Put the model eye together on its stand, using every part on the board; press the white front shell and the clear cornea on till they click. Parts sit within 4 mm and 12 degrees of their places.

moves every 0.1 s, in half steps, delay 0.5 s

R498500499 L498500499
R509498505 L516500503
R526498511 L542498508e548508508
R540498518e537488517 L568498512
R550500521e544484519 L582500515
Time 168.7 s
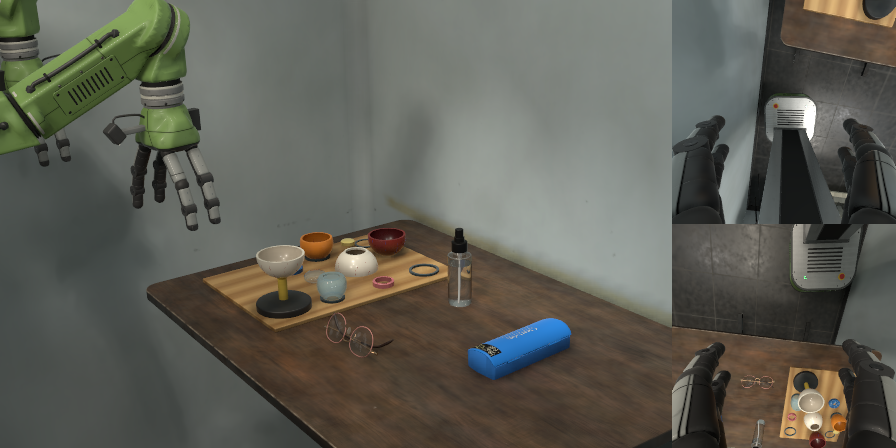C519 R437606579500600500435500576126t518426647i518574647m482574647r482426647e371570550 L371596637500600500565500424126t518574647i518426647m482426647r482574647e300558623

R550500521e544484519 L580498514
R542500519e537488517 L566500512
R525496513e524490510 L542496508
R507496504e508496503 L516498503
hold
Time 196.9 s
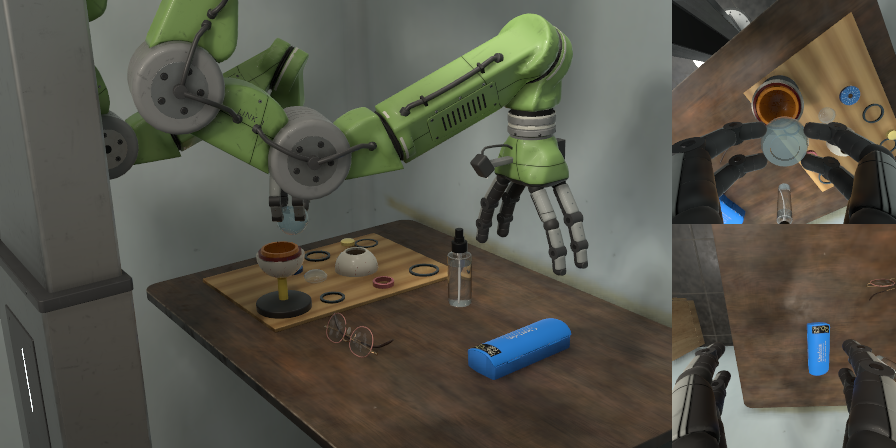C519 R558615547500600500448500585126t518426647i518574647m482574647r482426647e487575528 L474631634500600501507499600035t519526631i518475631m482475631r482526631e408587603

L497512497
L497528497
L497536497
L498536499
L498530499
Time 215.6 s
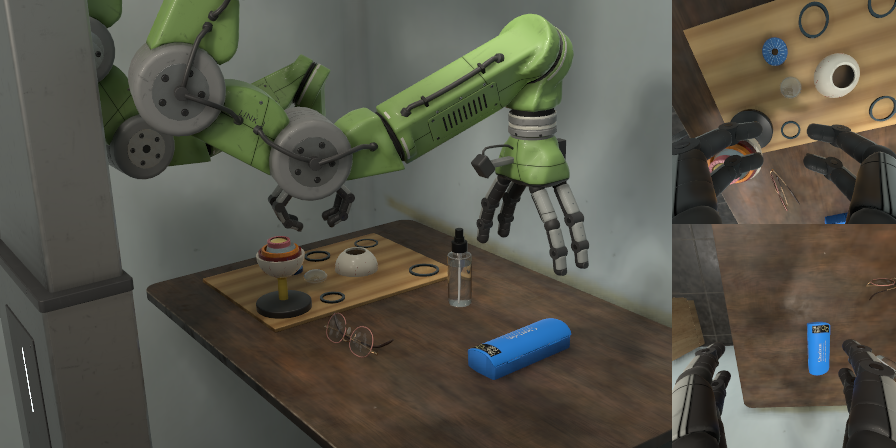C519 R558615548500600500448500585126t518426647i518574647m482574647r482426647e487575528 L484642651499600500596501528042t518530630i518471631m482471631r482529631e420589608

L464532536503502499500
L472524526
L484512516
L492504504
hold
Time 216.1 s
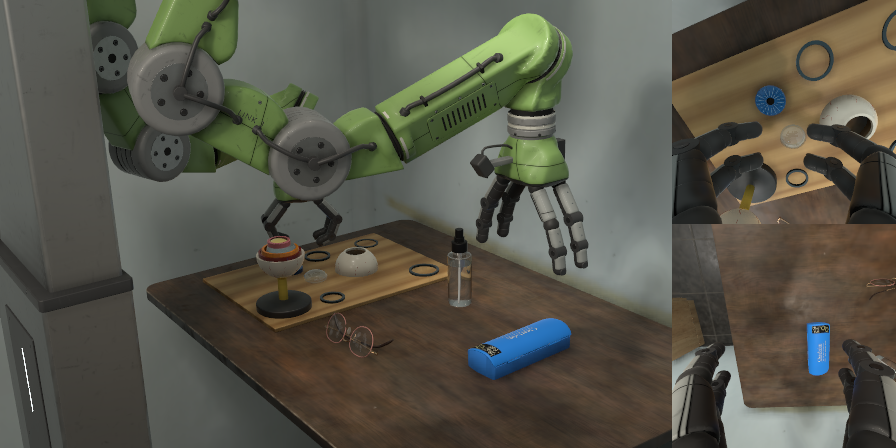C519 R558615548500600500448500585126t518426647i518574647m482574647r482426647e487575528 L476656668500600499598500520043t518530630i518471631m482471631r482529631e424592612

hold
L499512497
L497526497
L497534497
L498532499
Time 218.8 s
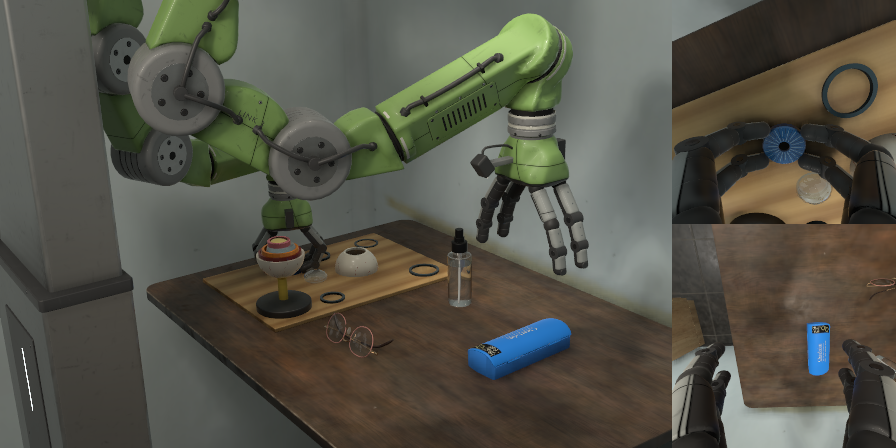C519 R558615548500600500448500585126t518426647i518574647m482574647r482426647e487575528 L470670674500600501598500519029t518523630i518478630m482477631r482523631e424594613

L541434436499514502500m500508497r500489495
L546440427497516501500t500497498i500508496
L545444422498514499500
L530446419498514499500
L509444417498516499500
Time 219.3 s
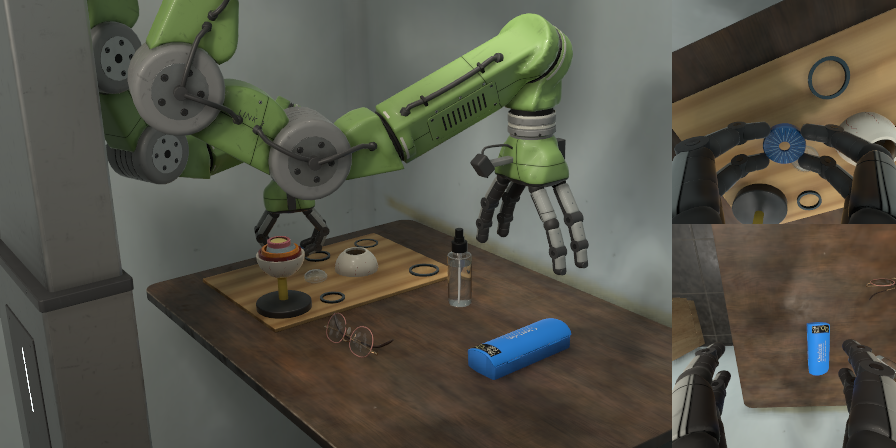C519 R558615548500600500448500585126t518426647i518574647m482574647r482426647e487575528 L473659670501600501599499517029t518524630i518479631m482477631r482523632e423593611

L480448421498516499500
L454454430497514501500
L441466444497510501500
L441478457497508501500
L451496469
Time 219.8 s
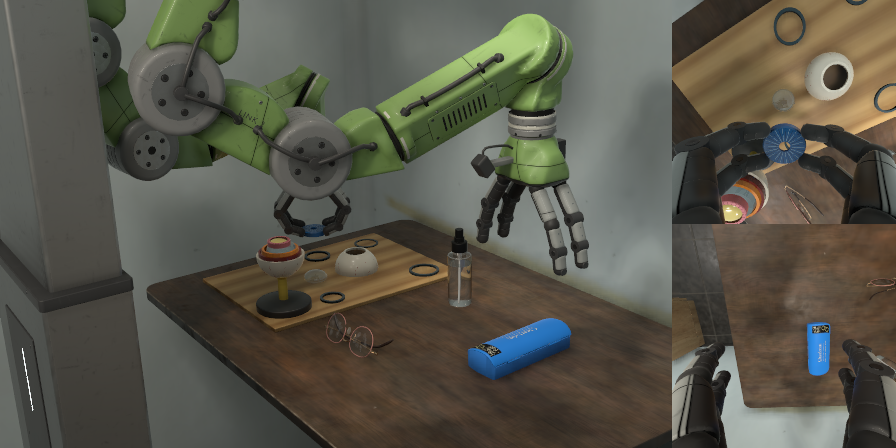C519 R558615548500600500448500585126t518426647i518574647m482574647r482426647e487575528 L483643652500600502600500505029t518524630i518479630m482477631r482523632e420590608

L467508478
L483510488
hold
L498502499
hold
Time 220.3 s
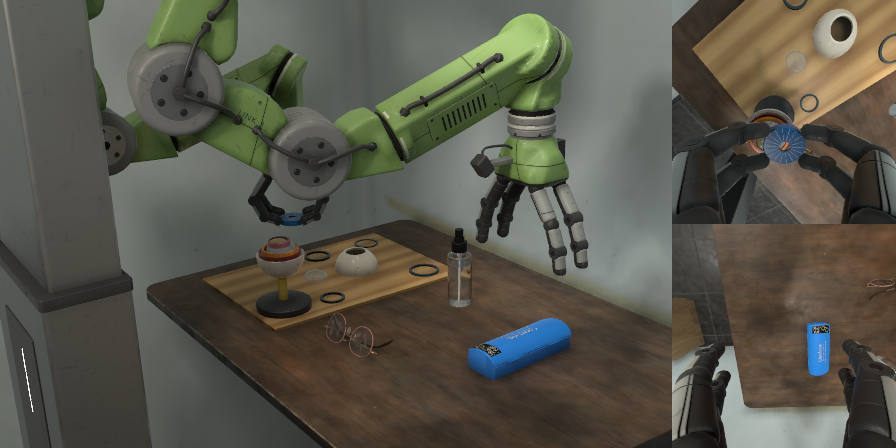C519 R558615547500600500448500585126t518426647i518574647m482574647r482426647e487575528 L475633637501600501600499494029t518524630i518479630m482477631r482523632e406585601

L498502499
L496514499
L496530499
L497532501
L497526501
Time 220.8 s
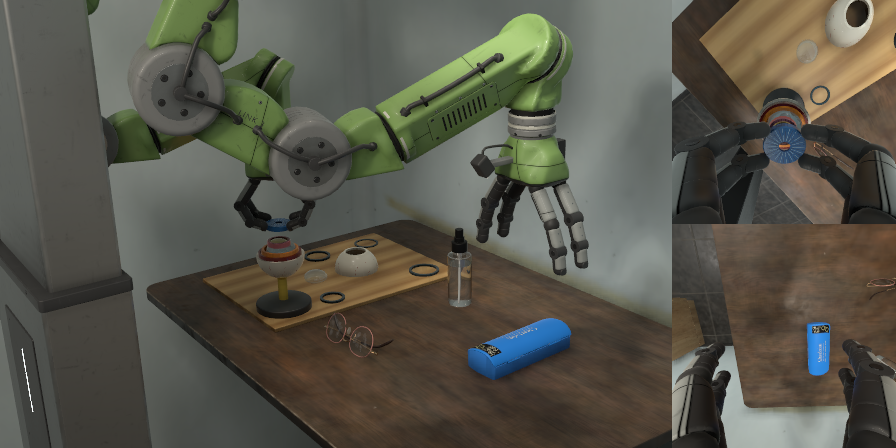C519 R558615548500600500448500585126t518426647i518574647m482574647r482426647e487575528 L469634633500600501600500493029t518524630i518479630m482477631r482523632e401584599

L498514499
L498504499501500498500
hold
hold
L498498499t500498499i500506498m500506498r500491496
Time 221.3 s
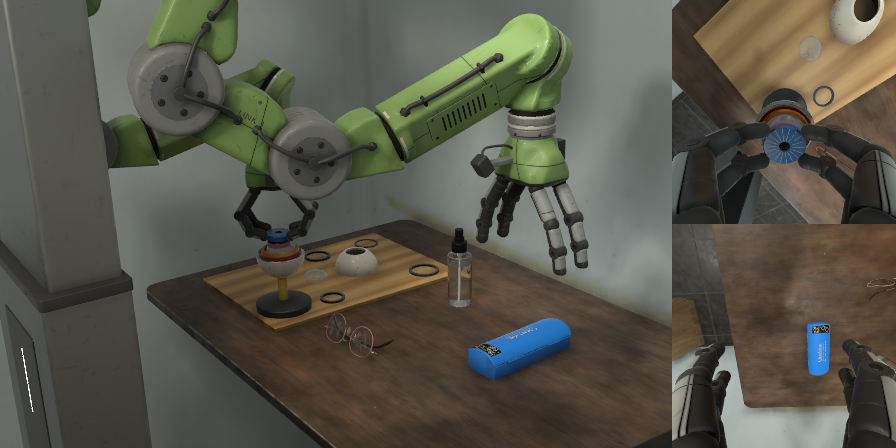C519 R558615548500600500448500585126t518426647i518574647m482574647r482426647e487575528 L469639633500600500600500493029t518524630i518479630m482477631r482523632e401586599

Lt500499500i500502499m500502499r500497499
L500496500t500501500i500499500m500499500r500501500
L500492500t500502500
L506476506500502500500t500503500i500498500m500498500r500503500
L513460517t500506500i500493500m500494500r500506499
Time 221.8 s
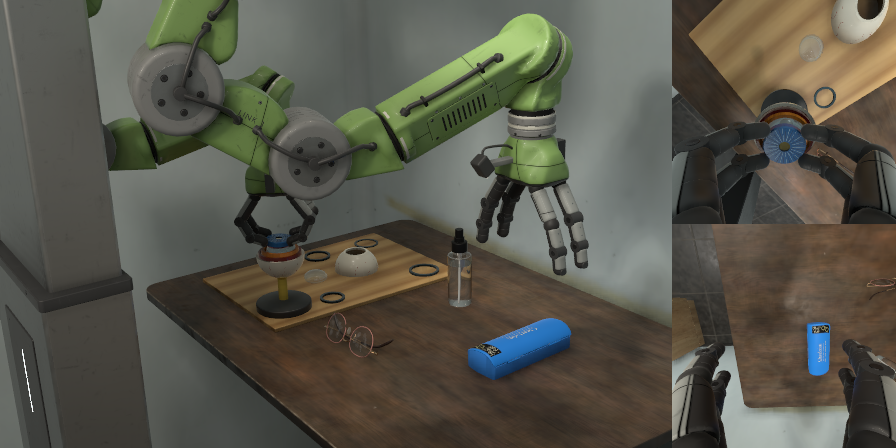C519 R558615548500600500448500585126t518426647i518574647m482574647r482426647e487575528 L469641633500600501600500493029t518524630i518479630m482477631r482523632e400586598

L531454540500506500500t500509504i500488504m500489504r500511503
L548464558500508500500t500511510i500484511m500485511r500514510
L563494568500510500500t500514515i500483514m500484514r500516514
L568524567500510500500t500516512i500484511m500484511r500516511
L568546567502510501500t501510506m500490505
L565554564503510499500i500495502
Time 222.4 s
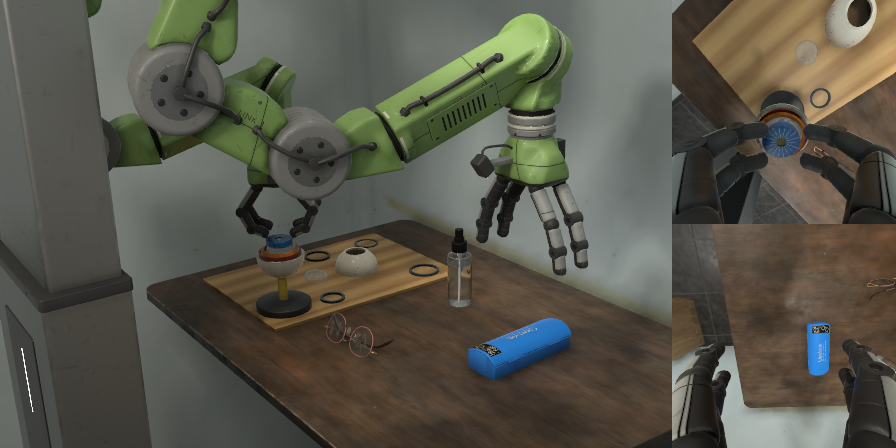C519 R558615548500600500448500585126t518426647i518574647m482574647r482426647e487575528 L470638634500600501600500492033t518526630i518477630m482476631r482525632e403585599

L556556565501510498500
L549554567501510498500t500501500
L541550565503508497500r500499500
L534542556503506497500
L525534544
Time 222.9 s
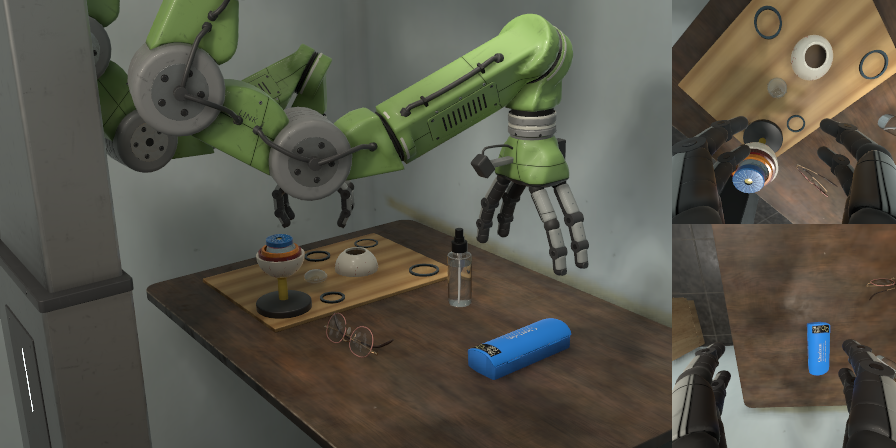C519 R558615548500600500448500585126t518426647i518574647m482574647r482426647e487575528 L486637651500600500599500484081t518549647i518451646m482451646r482550647e422587610

L518526534
L508516520
hold
hold
hold
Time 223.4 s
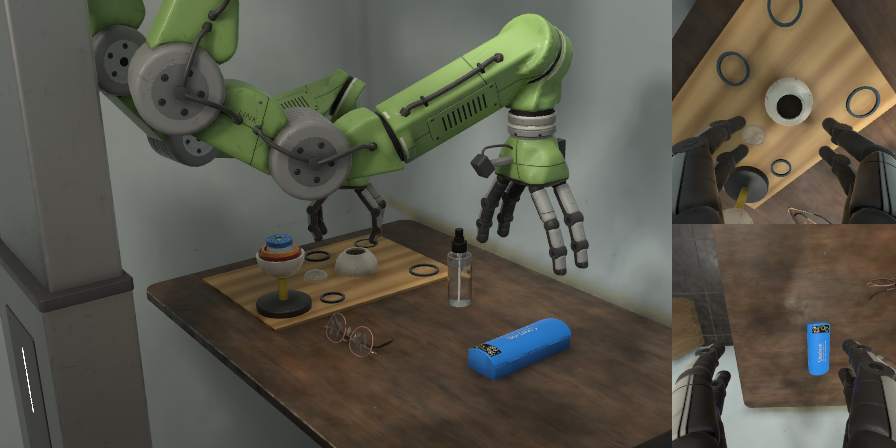C519 R558615548500600500448500585126t518426647i518574647m482574647r482426647e487575528 L498650667499600500597500476084t519550647i518449647m482450647r482551647e437589621

L499516497
L499534497
L498544499
L500542500
L498534499
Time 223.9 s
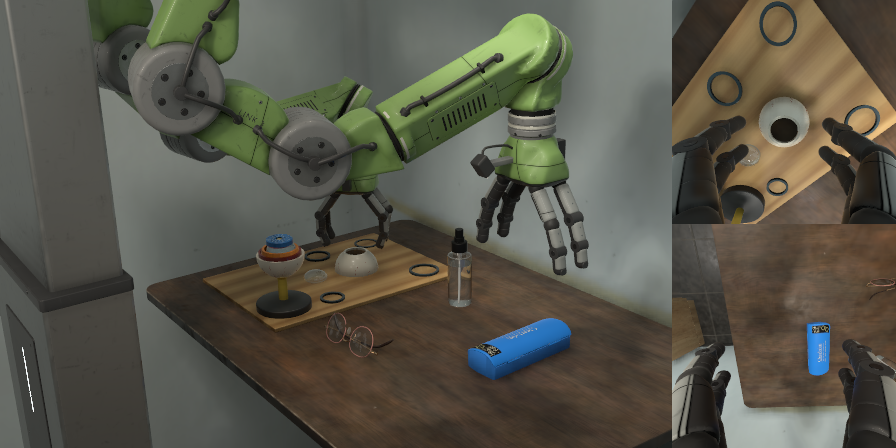C519 R558615548500600500448500585126t518426647i518574647m482574647r482426647e487575528 L501654673500600500597500476085t519550647i518449647m482450647r482551647e441588624

L498524499
hold
L498502499
hold
hold
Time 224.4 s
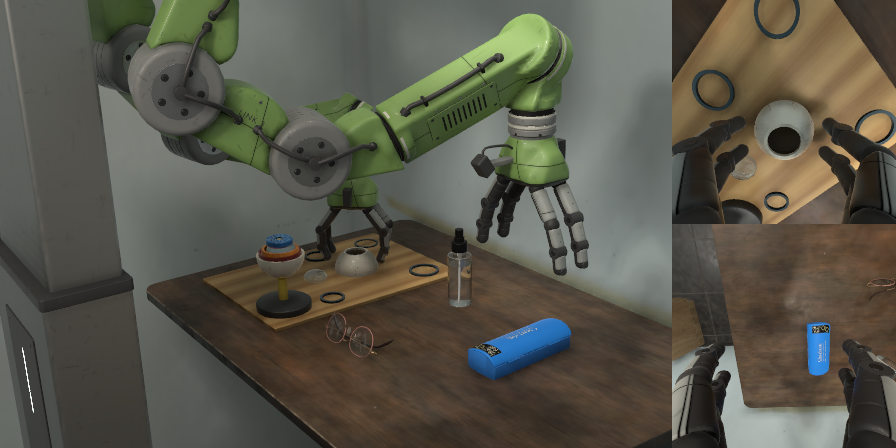C519 R558615548500600500448500585126t518426647i518574647m482574647r482426647e487575528 L501663673500600500597500476085t519550647i518449647m482450647r482550647e441590625

Lt500497500i500502500m500503500r500498500
Lt500492497i500508498m500509497r500492498
Lt500489492i500512493m500512492r500489493
Lt500491492i500513489m500513487r500488489
Lt500494492i500505493m500501499r500496495
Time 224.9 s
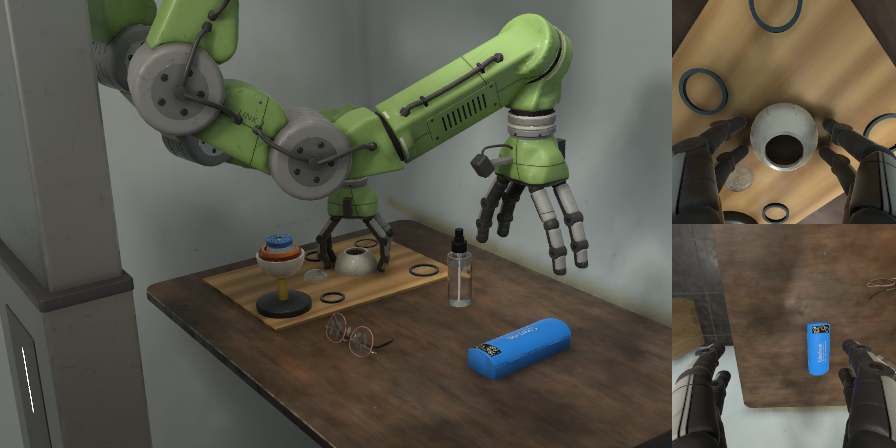C519 R558615548500600500448500585126t518426647i518574647m482574647r482426647e487575528 L501666673500600501597500476084t519550647i518449647m482450647r482550647e441590625

Lt500497500i500502502m500503502r500496502
Lt500494502i500507504m500510502r500490503
Lt500490502i500515502m500518498r500485501
L499496497t500489499i500516498m500518497r500484498
L496482492
L491464484r500484497
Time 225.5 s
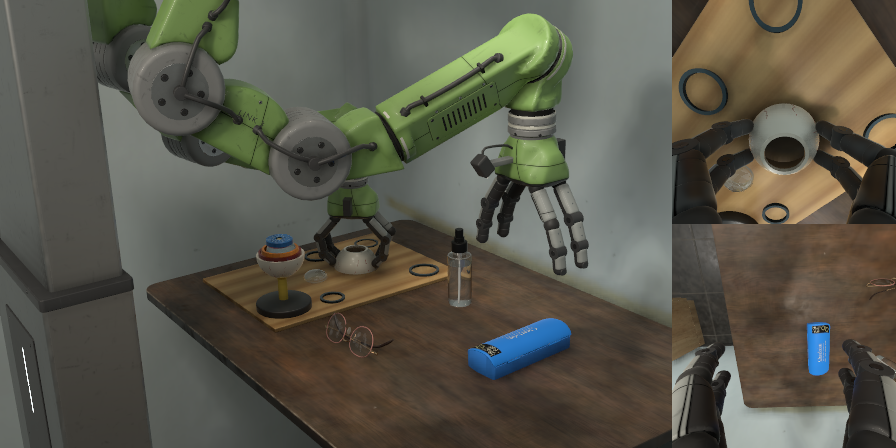C519 R558615548500600500448500585126t518426647i518574647m482574647r482426647e487575528 L501666673500600501597500476063t519539638i518460638m482458639r482541639e441590625

L483446469
L474436453
L467430442
L461428436
L455428438
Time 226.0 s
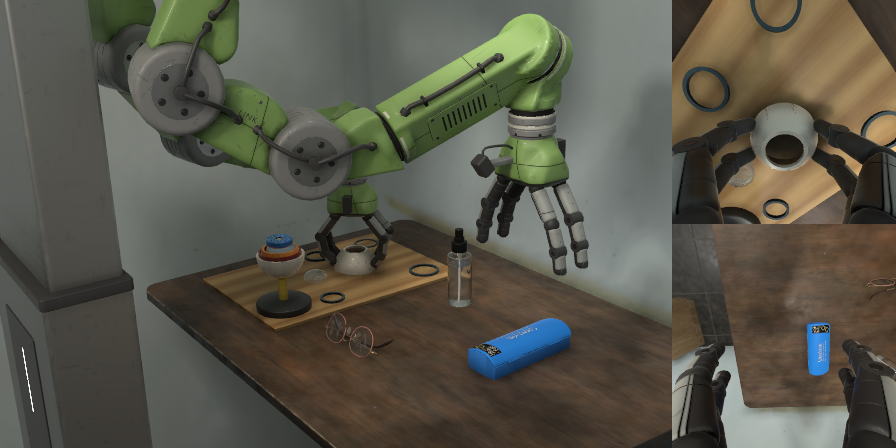C519 R558615548500600500448500585126t518426647i518574647m482574647r482426647e487575528 L501664672501600501597500476060t519538641i518462642m482461641r482539642e441590624

L452430442
L447430446
L442432447
L440440446
L439454443
